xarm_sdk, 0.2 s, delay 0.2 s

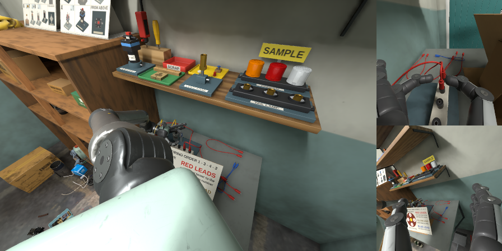R 407 -220 576, 51 86 -7, 80 -50 -34, 126, tips 0 -75 145, 23 74 147, 0 74 147, -23 74 147. L 315 581 178, 68 -69 -25, -73 -66 -16, 21, tips 0 20 129, 23 -101 131, 0 -19 131, -23 -102 129. Base. Head 61 43. Camera 91 74 811, 35 64 -68, 88 -48 0
right.set_servo_cartesian([407.0, -220.4, 576.0, -101.8, -69.7, -19.4])
right.set_gripper_position(850)
right.move_thumb(0.0, -75.3, 145.1)
right.move_index(23.0, 73.6, 146.7)
right.move_middle(0.0, 73.6, 146.7)
right.move_ring(-23.0, 73.6, 146.7)
left.set_servo_cartesian([315.4, 581.2, 178.1, -146.6, -72.7, -80.0])
left.set_gripper_position(139)
left.move_thumb(0.0, 19.8, 128.9)
left.move_index(23.0, -100.7, 130.5)
left.move_middle(0.0, -18.6, 130.8)
left.move_ring(-23.0, -102.4, 129.4)
base.move(0.0, 0.0, 0.0)
head.move(61.1, 43.1)

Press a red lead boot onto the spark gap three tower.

right.set_servo_cartesian([407.5, -220.5, 575.8, -101.5, -69.6, -19.7])
left.set_servo_cartesian([358.2, 550.6, 248.2, -111.0, -60.1, -122.5])
left.set_gripper_position(136)
left.move_thumb(0.0, 19.5, 128.9)
left.move_index(23.0, -102.1, 128.8)
left.move_middle(0.0, -18.5, 130.8)
left.move_ring(-23.0, -101.6, 130.1)
head.move(61.0, 43.1)
